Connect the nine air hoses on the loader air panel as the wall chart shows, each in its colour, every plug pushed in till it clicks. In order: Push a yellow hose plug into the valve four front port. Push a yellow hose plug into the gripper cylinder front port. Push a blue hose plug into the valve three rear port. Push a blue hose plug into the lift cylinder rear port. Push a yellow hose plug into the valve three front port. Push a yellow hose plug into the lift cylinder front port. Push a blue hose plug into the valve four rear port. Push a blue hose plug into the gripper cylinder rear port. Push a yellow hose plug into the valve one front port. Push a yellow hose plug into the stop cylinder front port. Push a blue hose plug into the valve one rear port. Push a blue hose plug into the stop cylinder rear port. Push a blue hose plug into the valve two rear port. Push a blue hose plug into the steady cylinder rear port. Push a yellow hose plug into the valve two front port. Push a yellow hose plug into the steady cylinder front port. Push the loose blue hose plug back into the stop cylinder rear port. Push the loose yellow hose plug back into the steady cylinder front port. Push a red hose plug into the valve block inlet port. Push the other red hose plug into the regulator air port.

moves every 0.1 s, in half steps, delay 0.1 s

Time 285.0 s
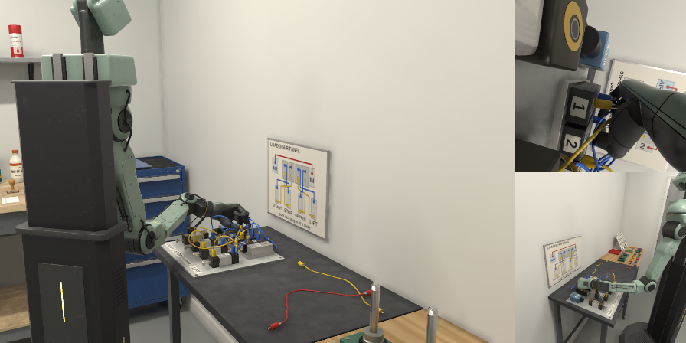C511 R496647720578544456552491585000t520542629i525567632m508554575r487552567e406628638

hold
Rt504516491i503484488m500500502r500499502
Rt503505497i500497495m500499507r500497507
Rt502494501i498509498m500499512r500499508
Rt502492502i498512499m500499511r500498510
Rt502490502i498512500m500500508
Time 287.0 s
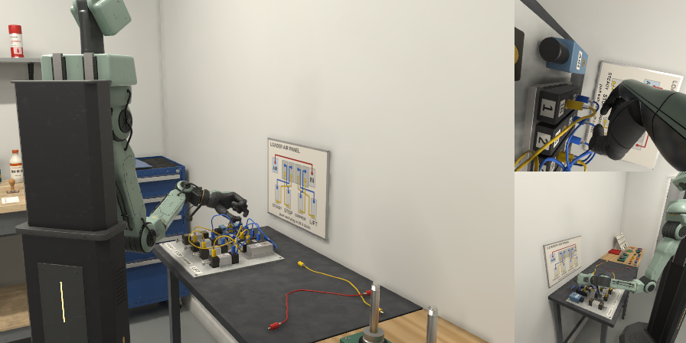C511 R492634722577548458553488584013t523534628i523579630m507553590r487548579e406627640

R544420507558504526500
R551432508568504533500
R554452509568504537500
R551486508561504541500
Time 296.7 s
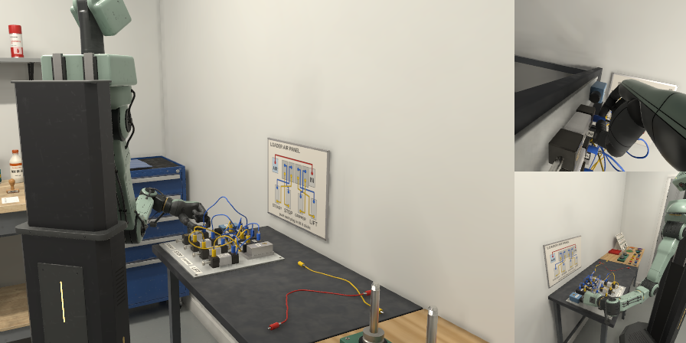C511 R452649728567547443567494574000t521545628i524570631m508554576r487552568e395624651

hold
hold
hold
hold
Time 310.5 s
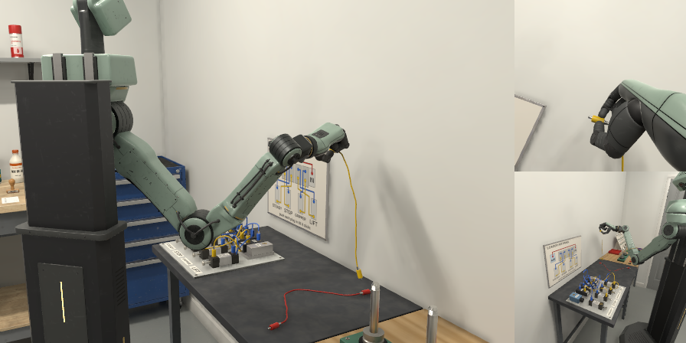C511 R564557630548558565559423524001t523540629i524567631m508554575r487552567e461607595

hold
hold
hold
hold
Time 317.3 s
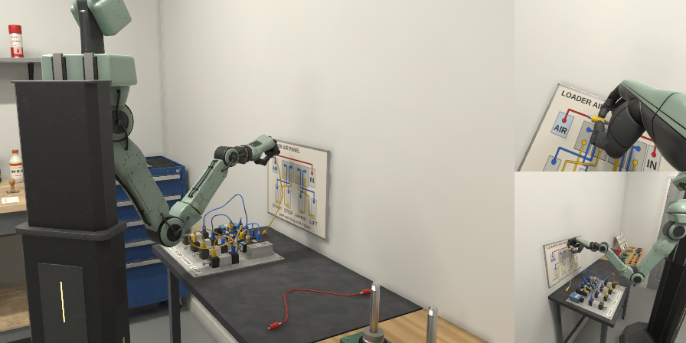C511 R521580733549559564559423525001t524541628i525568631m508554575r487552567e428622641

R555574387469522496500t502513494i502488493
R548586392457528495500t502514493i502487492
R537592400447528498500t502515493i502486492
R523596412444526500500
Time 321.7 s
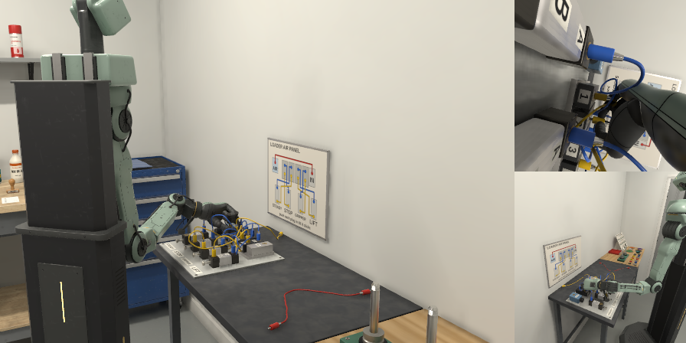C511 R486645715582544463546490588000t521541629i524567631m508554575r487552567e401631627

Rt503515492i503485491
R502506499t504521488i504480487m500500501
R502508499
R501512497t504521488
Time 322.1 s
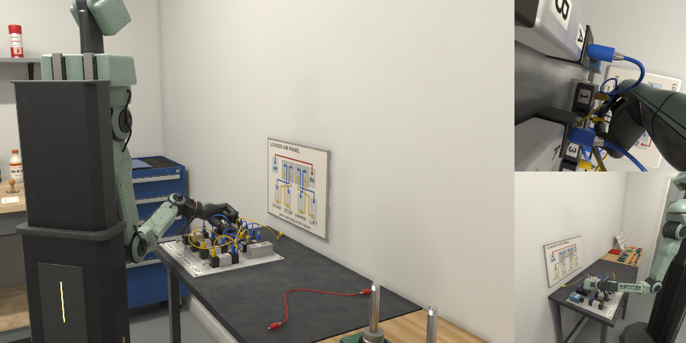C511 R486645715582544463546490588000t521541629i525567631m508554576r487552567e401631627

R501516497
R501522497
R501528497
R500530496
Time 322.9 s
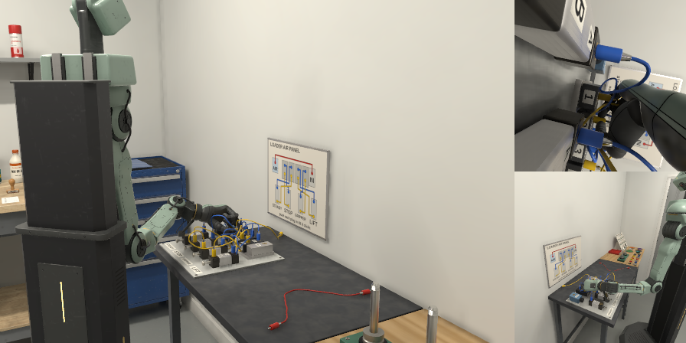C511 R486647715582545463546489588000t521542629i525567631m508554576r487552567e401631626

hold
hold
R500500500500500500500
hold
hold
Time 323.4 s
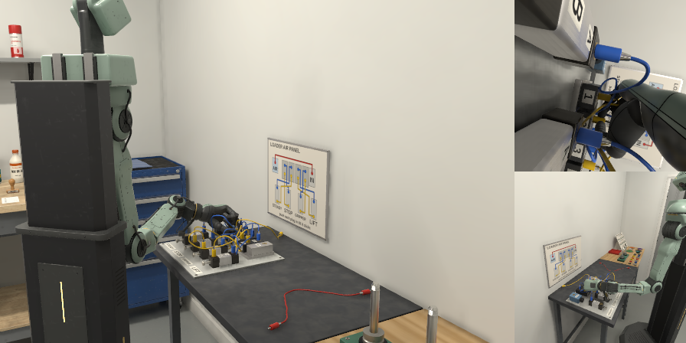C511 R486647715581545463546489588000t521542629i525567631m508554576r487552567e401631626

hold
R500500500500500500500
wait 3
Rt504521488
Rt503517491i502485490m500500502r500499502
Rt502505498i500498496m500499507r500497507
Rt501495500i498509499m500499510r500499508
Rt501492500i497511499m500501509r500497509
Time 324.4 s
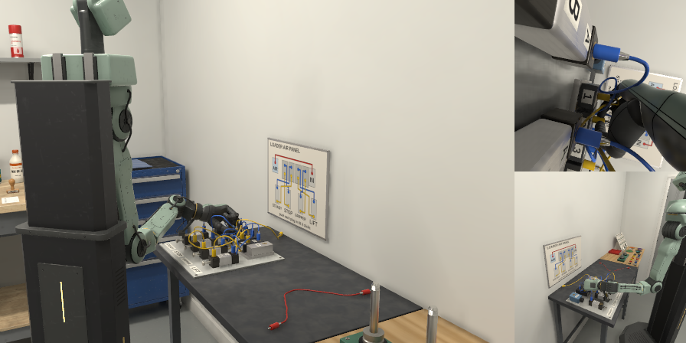C511 R486647715581545464546489588000t522542629i526568630m508553580r487550572e401631626

Rt500491500i497512500m500500509r500499506
Rt500495500i498508500m500500507r500499504
Rt500499500i499505501m500500503r500500502
Ri499503501m500500499
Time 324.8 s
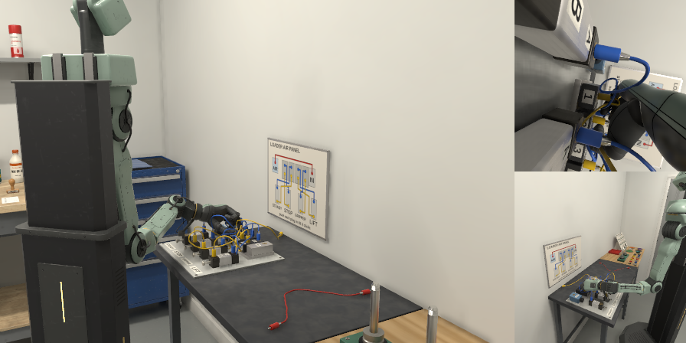C511 R486647715581545464546489588014t522533629i523581630m508553591r487549579e401631626

hold
Ri499500500
R500502500
R497502499497500499500i500499500
R492496502i500499500
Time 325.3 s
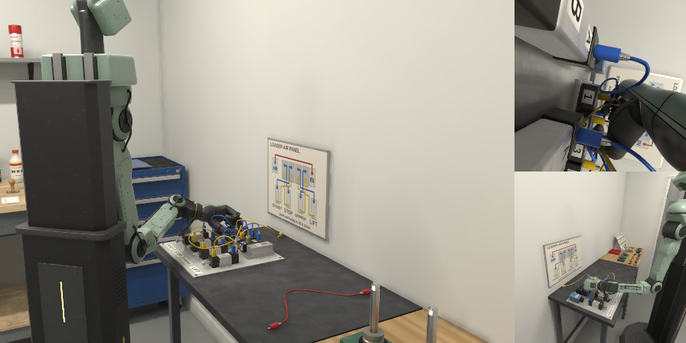C511 R486647715581545463546489588014t522534629i523581630m508553590r487548580e401631626

R487486505497500499500i500498501
R484468508
R484454508500502500500
R493438508510504502500i500499500
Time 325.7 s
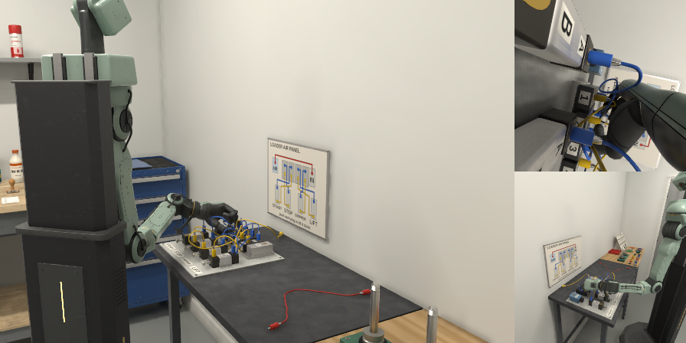C511 R483642716582544463546490588013t522534629i523580631m508553590r487548580e400631628

R505426509521508505500i500499499
R521416510541514510500
R535414516563520513500
R549422522575526516500
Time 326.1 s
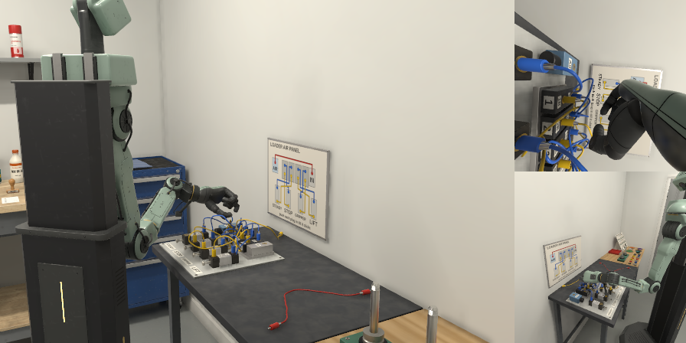C511 R485626718576557469554472580012t522534629i523579630m508553590r487548580e403629634

R559434528579530518500
R569454534575532520500
R579476541570532523500
R585492544564532524500
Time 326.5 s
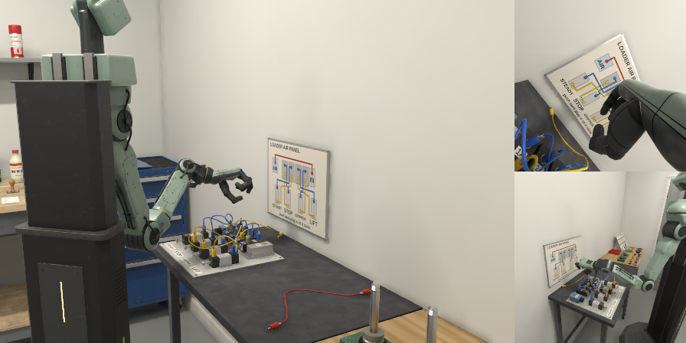C511 R498614726561579494575446538012t522534629i523579630m508553590r487548580e413624647

R585506544559532524500
R575528541556534526500
R562548534552534527500
R548568525546534528500
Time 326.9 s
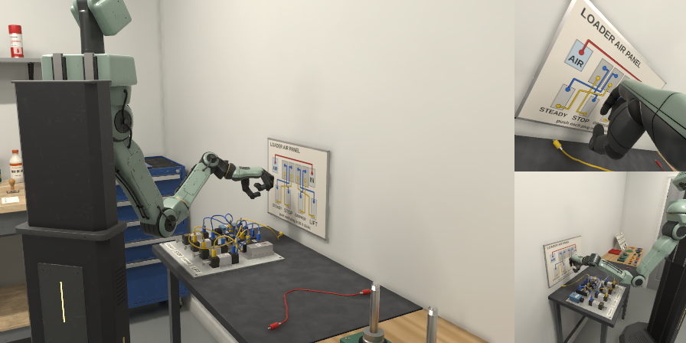C511 R516618737545587518589456493012t522534629i523579630m508553590r487548580e424616657

R538584521541536528500
R532592519537540528500
R529594517532540528500
R522590513525534523500
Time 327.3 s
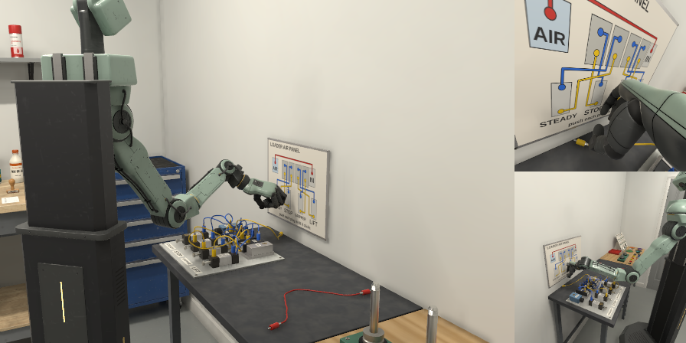C511 R524637742533588535588484456012t522534629i523579630m508553590r487548580e431610663

R516582510515528517500
R510572506508518512500
R504560503
R500544500501502502500
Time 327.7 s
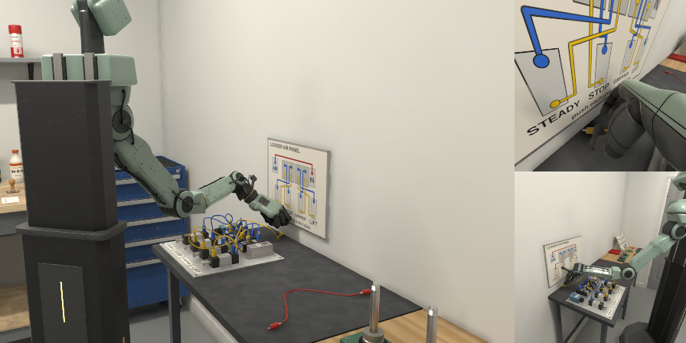C511 R527654745530587539580499440012t522534629i523579630m508553590r487548580e435605667

R499528498
R499514498
hold
hold
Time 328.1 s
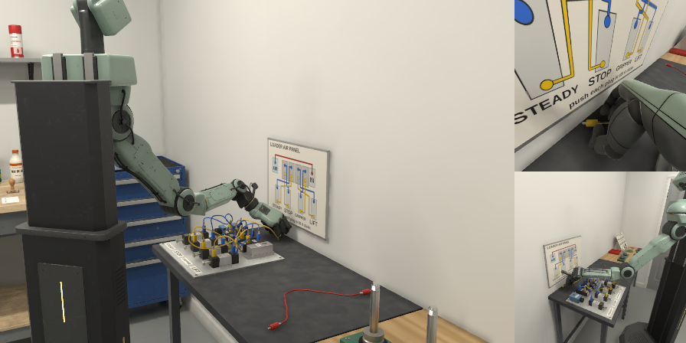C511 R527660744530587539580500439012t522534629i523579630m508553590r487548580e435605667

R506510508500498500500
R512522514500496500500t500501500i500498500
R511524512i500499500
R508520507500498500500t500506498i501495498m500500498r500500498
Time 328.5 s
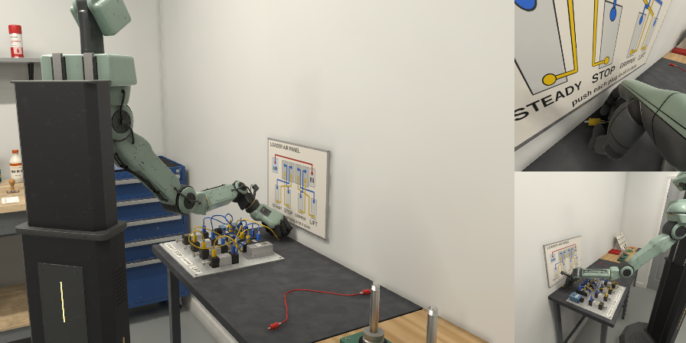C511 R529663746529587539581500441012t522534629i523578630m508553590r487548580e437601670

R504512503t500502500i500498500m499500500r499500500
Rt500503499i501497499m500500499r500500499
Rt500506498i501493498m500500497r500501497
Rt500509497i501491496r500500496
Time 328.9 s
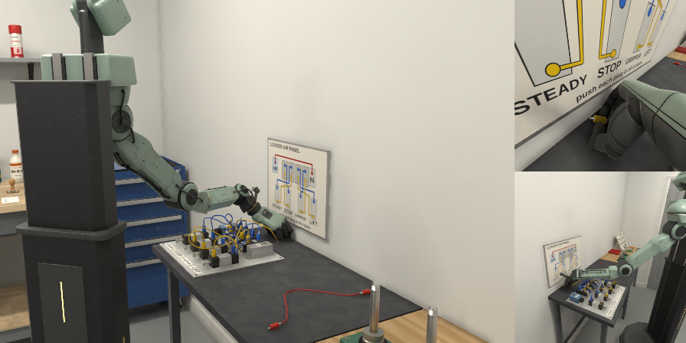C511 R530664747529587540581500441006t523538627i524575630m508552589r486548579e438601670

Rt501511496i502489495m500500496
R499500498t501511496i502490496m500500496r500500497
R499490498i502490496m500500496r500500497
R500478500t500507498i501493498m500500496r500501497
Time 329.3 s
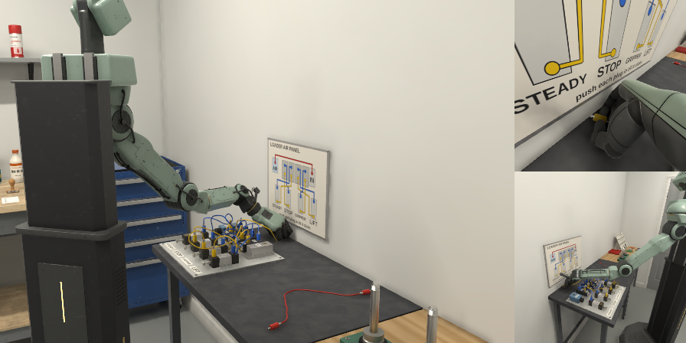C511 R529665747529587539581500441000t524543627i525570628m508553583r486549574e437601670

R501462502t499503499i500497499m500500496r500501497
R501454502r500501497
R499460503m500500497r500501497
R502468504t501505498i501495498m500501497r500501497
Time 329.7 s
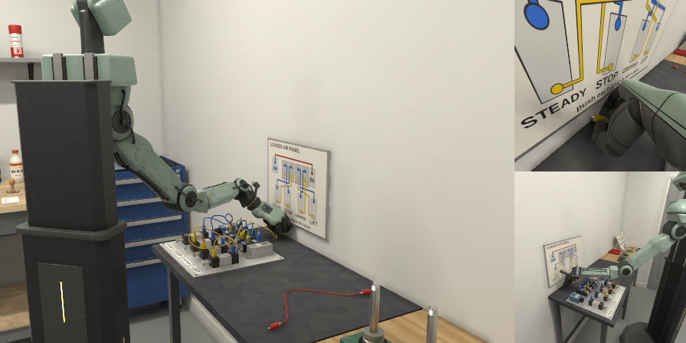C511 R529657747529587539581500441001t523542627i524570629m508553579r486550570e437602669

R503484501t501507497i501494497
R503494501t501508496i502492496r500501498
Rt501510496i502491496
Rt501511495i502490495
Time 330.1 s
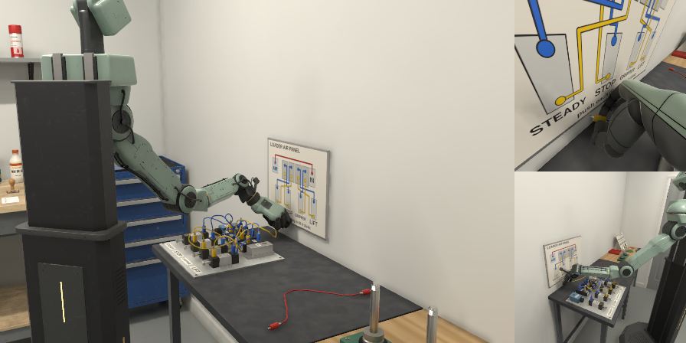C511 R529654747529587539581500441001t523542627i525570629m508554576r486551568e436603669

R504498503
R504502503t501514494i502488494
R504510503
R504522503
R505532504
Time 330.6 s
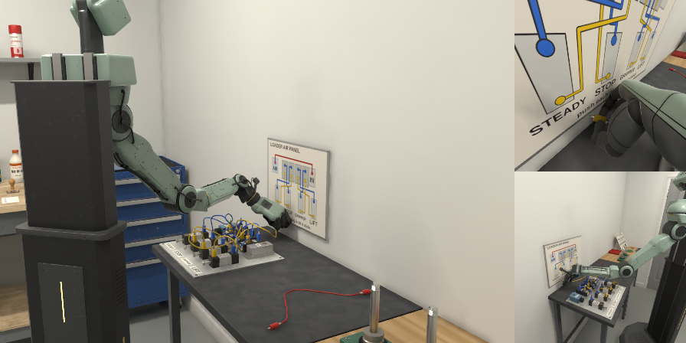C511 R529655747529587539581500441000t523543628i524570629m508554576r486551567e437602669

R505536504
R503534505
R502524504t501511495i502489495
R500514500t501509496i502491496
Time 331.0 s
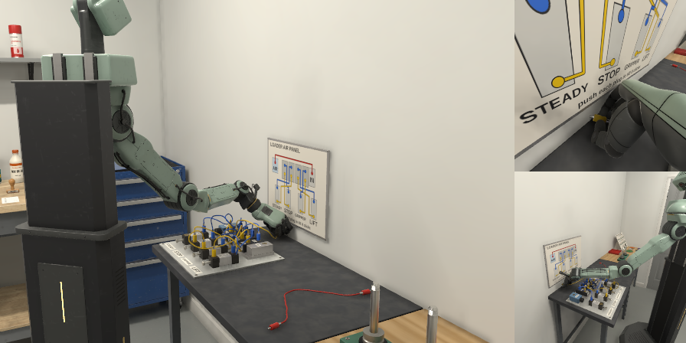C511 R530663748529587539581500441000t523543628i524570630m508554576r486551567e438600671

Rt500503499i500497499
R500502500t500500499i500500499
Rt500499500
Ri500500499
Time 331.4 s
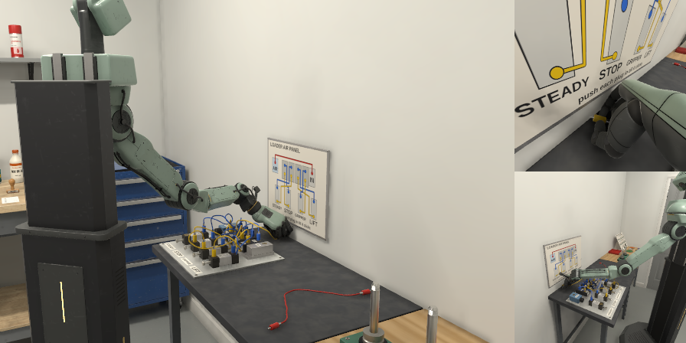C511 R530664748529587539581500441001t522542628i524571630m508554576r486551567e438600671

Rt500499500i500501500
Rt500497499i499503500
Rt500493501i499507500m500499504r500499504
Rt500493500m500499508r500499506
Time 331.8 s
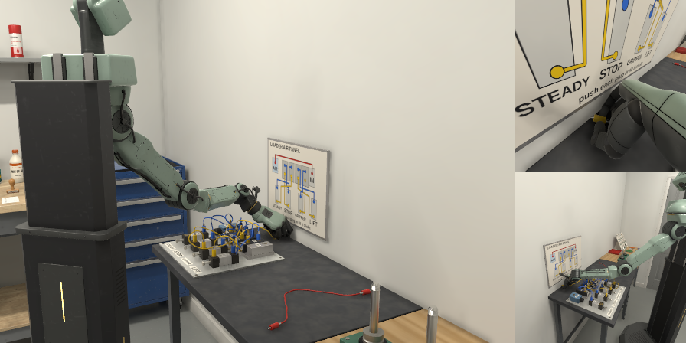C511 R530664748529587539581500441005t522539628i524573630m508554576r486551567e438600671

Rt500496501i499504501m500498509r500499506
Rm500500507r500499507
Rm500500506r500499506
Rr500498505
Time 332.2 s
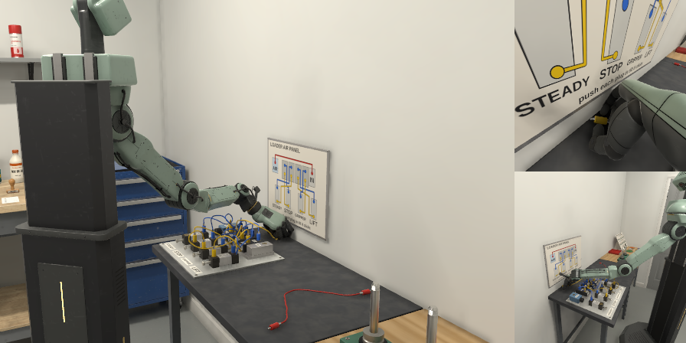C511 R530664748529587539581500441012t522534629i523579631m508552586r486550576e438600671

R500498500r500499503
R499492498
R495482496
R493476490
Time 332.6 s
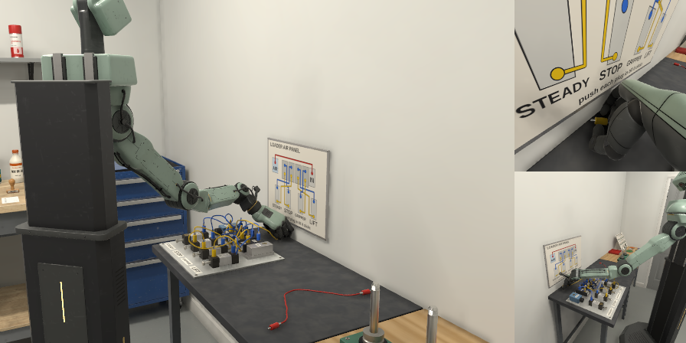C511 R530663748529587539581500441012t522534629i523579631m508552589r486548580e437601670

R490482485
R489492483
R494500488
hold
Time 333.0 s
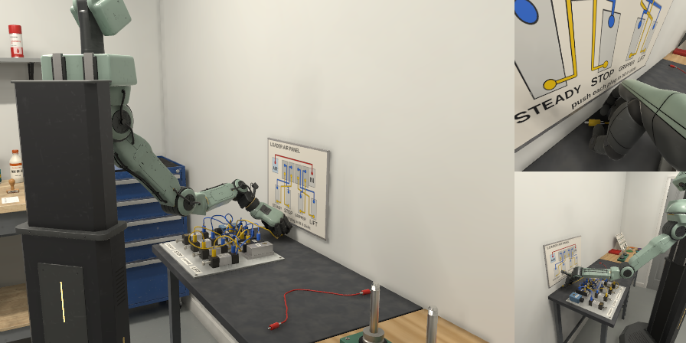C511 R528659745529587539581500441012t522534629i523579631m508552589r486548580e435605666

hold
hold
R505510506
R513522512500502500500t500502500i500498500
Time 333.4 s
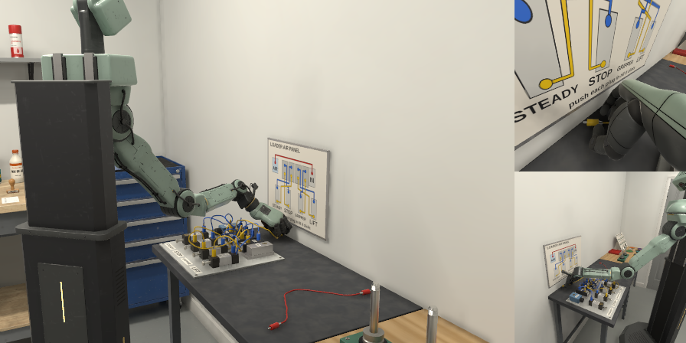C511 R528660745529587539581500441012t522534629i523579631m508552589r486548580e435604667

R513524512i500498499
R506520508500502500500t500506498i501494498m500500498r500500498
R502512504t500502500i500498500m500500501r501500500
Rt500502499i501497499m500501500r500500499
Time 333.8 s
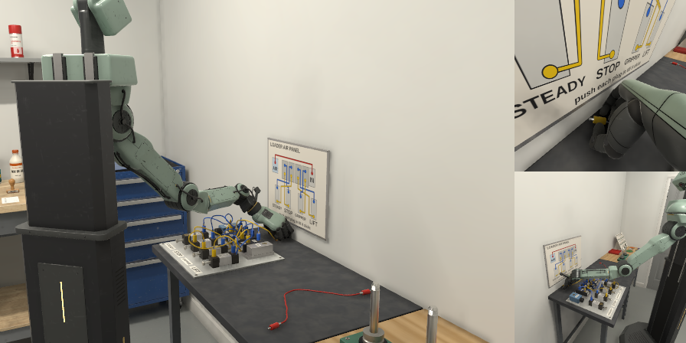C511 R530664747529587539580500440006t523538627i524575630m508552588r486548579e438600671

R499504498t500506498i501493497m500500497r500501497
Rt501510496i502489495r500500496
Rt501511496i502489496m500500496
R500500500t501511496i502490496m500500496r500500497
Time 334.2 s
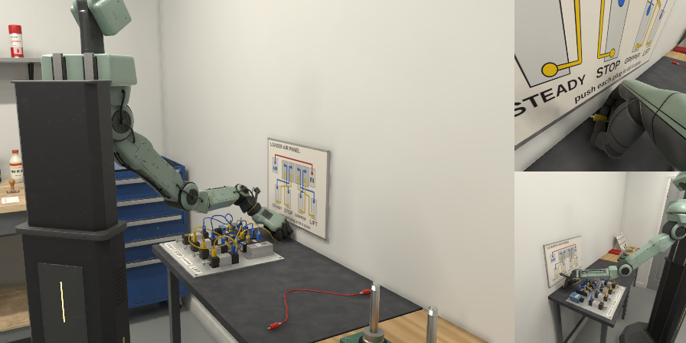C511 R530665747529587539580500440000t523542626i525570628m508552585r487549575e438600671

R500490500i502490496m500500496r500500497
R500480500t500510496i501491496m500500496r500500497
R500464500t500505498i501494498m500500496r500501497
R500452500t500503499i500496499m500500496r500501497
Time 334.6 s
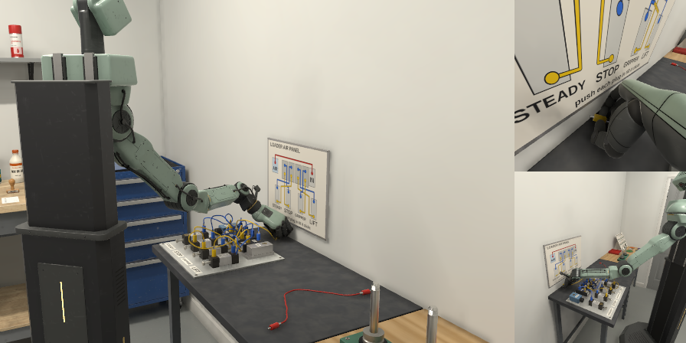C511 R530660747529587539580500440000t523542627i524570629m508552580r487549572e437601670

R501458502t500504498i501495498m500500497r500501497
R502470504t500506498i501494497m500501497r500501497
R504484503t501508497i502492496
Rt501510496i502491495m500502499r500502499
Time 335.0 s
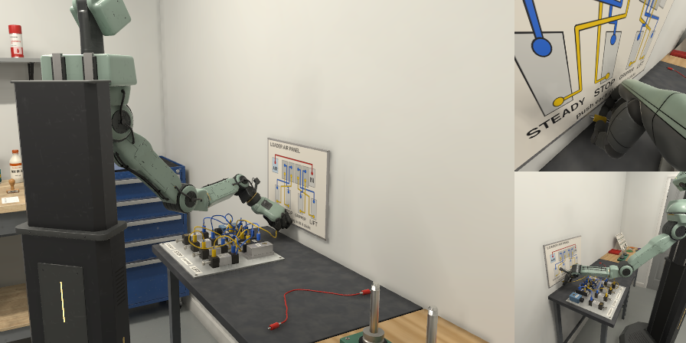C511 R529654746529587539580500440000t523542627i524570630m508553576r487550568e437602669

Rt501511495i502490495
Rt501512494i502489494
hold
R501494502t501513494i502487494
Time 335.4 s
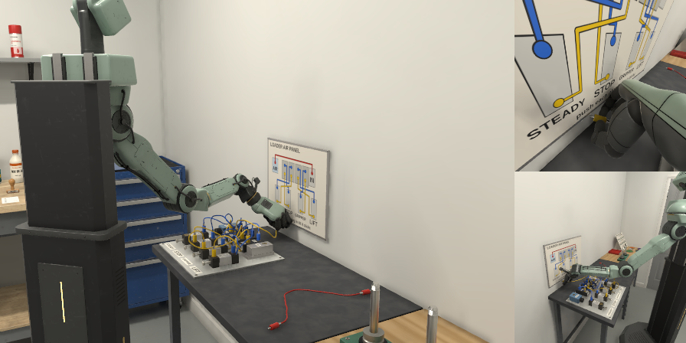C511 R530654746529587539580500440000t523542627i524570629m508554576r487552568e437602669

R496482500497494495500
R485464497495488489500
R471442492489484483500
R459424490485480479500
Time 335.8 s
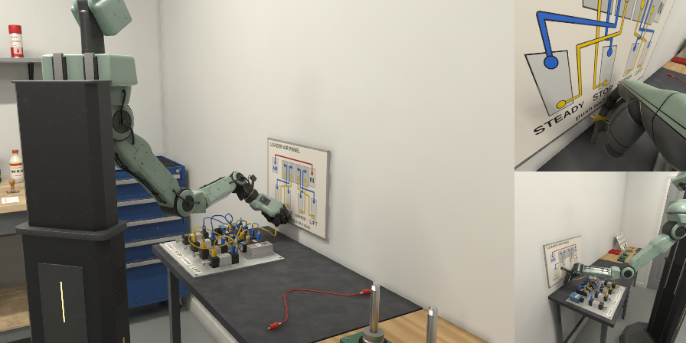C511 R526646745533587537584491446000t523542627i524569630m508554576r487552568e432607666

R449410488478478475500
R441396485471478474500
R429394484467478474500
R416408480461478477500
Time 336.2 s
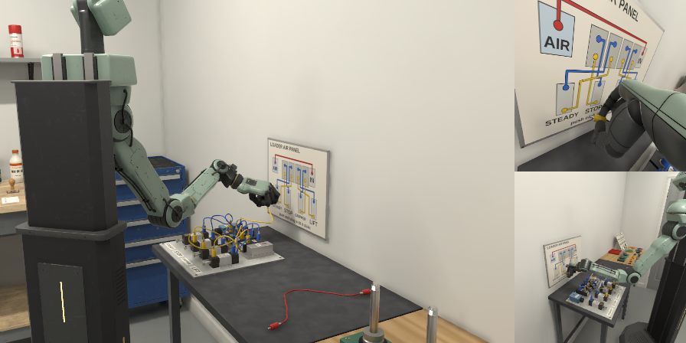C511 R514624742544586526587466466000t523543627i524569630m508555576r487552568e422614661

R400434475455478482500
R383464472450476485500
R370484470446476487500
R364494466444476488500
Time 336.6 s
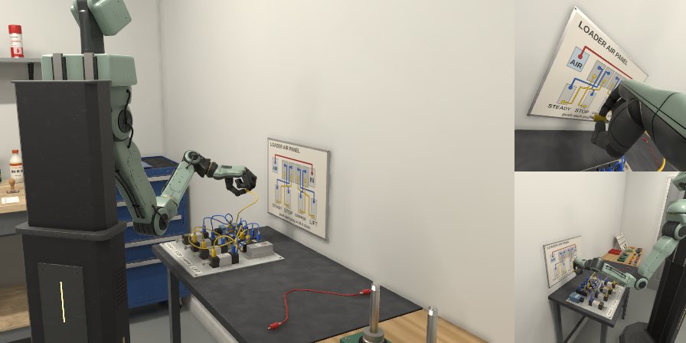C511 R492614735551586507586449494000t523543627i524569630m508555576r487552568e413619657

R364504466441476490500
R366514467436476490500
R373526471430478491500
R382542475421480491500
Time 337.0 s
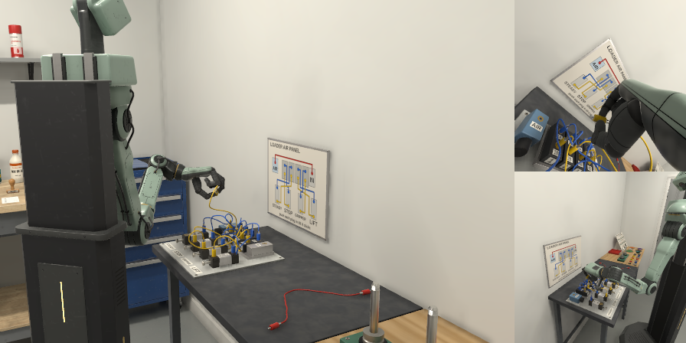C511 R459616726561575475577450539000t523543627i524569630m508555576r487552568e397625647

R394556478417484491500
R410564481420488489500
R430568486435490491500
R454570490456494493500
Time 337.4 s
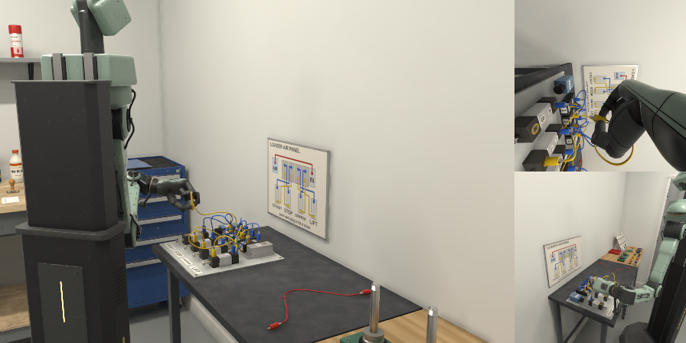C511 R440628720571546447568475569000t523543627i524569630m508555576r487552568e390626645

R475568495476496497500
R490562498489498501500
R497550499
R500534500
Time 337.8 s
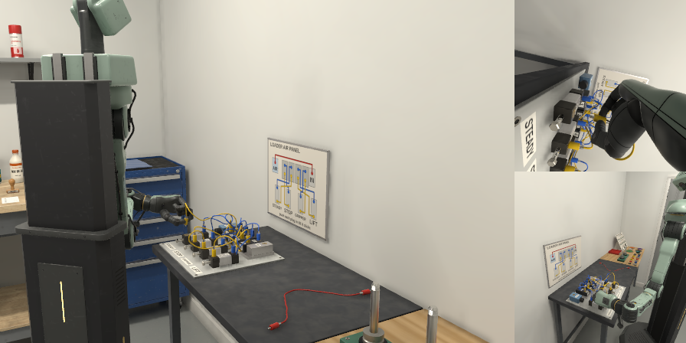C511 R437641719573538443566482573000t523543627i524569630m508555576r487552568e389627643

R500520500t502512495i503489494r500500499
R500508500t501508497i501493496m500500499
Rt501505498i501495497
hold
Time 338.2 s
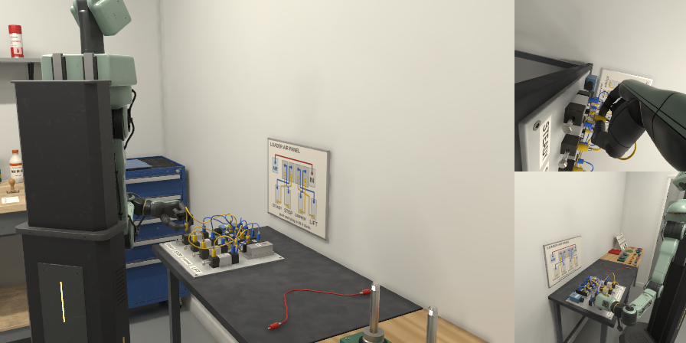C511 R437643719573539443566482573001t523542628i524570630m508555575r487552567e390627643

Ri501494497
hold
R500506500496496500500
R500510500490492498500
